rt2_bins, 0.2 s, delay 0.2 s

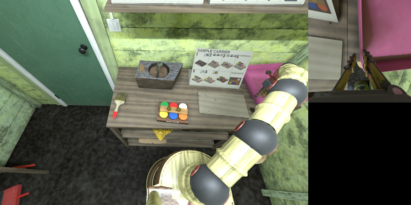R 620 -594 879, 2 -11 -99, 11 -99 11, 23. Base. Head 2 60. Camera 46 185 1719, 50 2 -86, 3 -100 0

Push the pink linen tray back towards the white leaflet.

0 135 139 128 131 129 122 212 128 128 128 128 128
